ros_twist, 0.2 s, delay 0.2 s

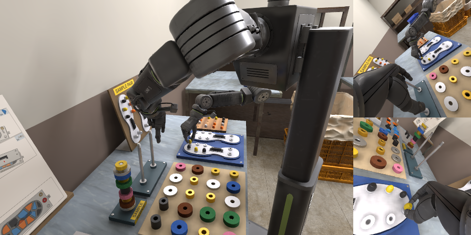R 360 60 53, 0 -1 -100, 26 96 0, 5, tips 13 27 104, 13 51 104, 6 38 52, -9 35 47, -18 35 43. L 263 342 238, 0 0 -100, -54 84 0, 38, tips 13 -5 104, 12 -73 105, 5 -36 63, -9 -33 55, -18 -33 50. Base. Camera -195 779 572, 61 -69 -40, -76 -65 -3

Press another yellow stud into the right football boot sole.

right_twist: {linear: {x: 0.009, y: -0.001, z: -0.015}, angular: {x: 0.03, y: -0.01, z: 0.00}}
right_gripper: {position: 0.000}
right_thumb: {thumb_x: 0.013, thumb_y: 0.071, thumb_z: -0.042}
right_index: {index_x: 0.018, index_y: -0.066, index_z: -0.045}
right_middle: {middle_x: 0.000, middle_y: 0.000, middle_z: 0.005}
right_ring: {ring_x: 0.000, ring_y: 0.000, ring_z: 0.000}
right_little: {little_x: 0.000, little_y: 0.000, little_z: 0.000}
left_twist: {linear: {x: 0.000, y: 0.000, z: 0.000}, angular: {x: 0.00, y: 0.00, z: 0.00}}
left_gripper: {position: 0.037}
left_thumb: {thumb_x: 0.000, thumb_y: 0.000, thumb_z: 0.000}
left_index: {index_x: 0.000, index_y: 0.000, index_z: 0.000}
left_middle: {middle_x: 0.000, middle_y: 0.000, middle_z: 0.000}
left_ring: {ring_x: 0.000, ring_y: 0.000, ring_z: 0.000}
left_little: {little_x: 0.000, little_y: 0.000, little_z: 0.000}
cmd_vel: {linear: {x: 0.000, y: 0.000}, angular: {z: 0.00}}
